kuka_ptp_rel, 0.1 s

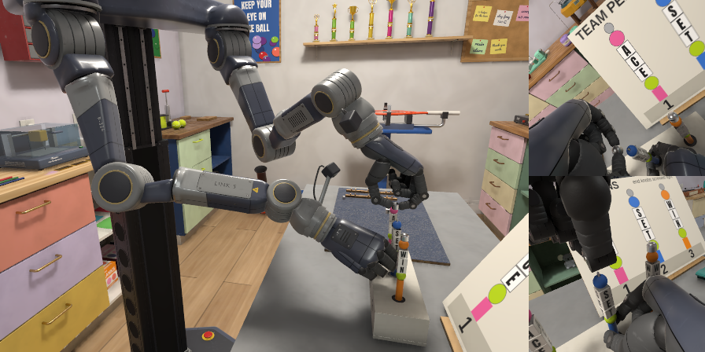R joints -7 30 -39 56 -29 -26 110, 631 87 77, 38 65 -66, 91 -40 14, 0, tips 16 36 124, 17 56 125, 6 45 63, -10 42 56, -22 41 51. L joints -12 43 -13 70 -19 -87 47, 624 94 179, 1 0 -100, -89 -45 -1, 2, tips 17 -33 107, 18 -57 108, 7 -44 71, -10 -41 63, -21 -40 57. Torso joints 667. Base. Camera 826 -493 412, -64 72 -28, 75 66 -2

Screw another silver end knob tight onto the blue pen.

L: PTP_REL {A1 0.07, A2 0.00, A3 0.02, A4 -0.01, A5 0.02, A6 0.05, A7 -0.08}
L: GRIP(0.1)
